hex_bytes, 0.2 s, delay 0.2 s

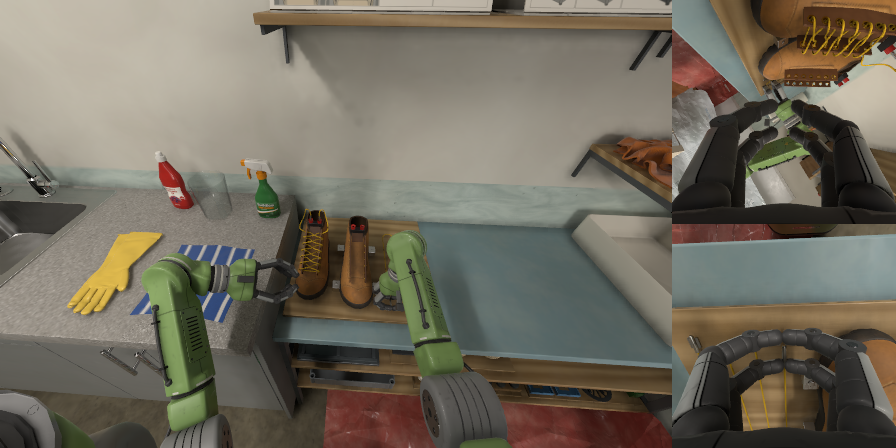R 168 689 406, 0 100 1, -100 0 7, 0, tips 18 -8 130, 18 6 130, -18 8 130, -18 -8 130. L -111 530 376, 84 46 29, 2 -56 83, 14, tips 18 15 147, 18 -15 147, -18 -15 147, -18 15 147. Base. Camera 726, 0 67 74, 100 -1 0

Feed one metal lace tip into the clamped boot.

831863763784780986FFF800800800800800800800800800800800800800800800800800800E2E800800800800800800800800800800800800800800800
